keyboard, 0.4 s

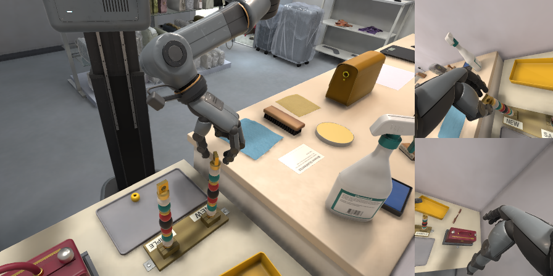R -324 56 360, 0 100 0, 24 0 -97, 96, tips 17 -13 122, 29 106 123, 6 107 125, -18 107 121. L 35 363 415, -1 100 -1, -99 -1 16, 28, tips 17 -25 123, 26 -69 125, 6 -69 124, -13 -41 66. Base. Camera 606, 3 61 79, 100 -4 0

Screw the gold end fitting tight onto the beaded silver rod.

L> w1 q7 x1
